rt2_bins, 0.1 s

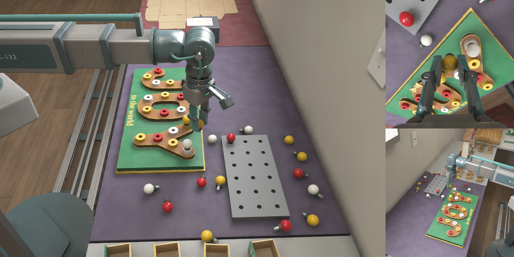R 426 -483 877, 0 0 -100, -100 3 0, 24. Base. Camera -62 -899 1457, 54 49 -69, 67 -74 0

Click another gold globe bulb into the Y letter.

0 118 136 124 128 128 128 255 128 128 128
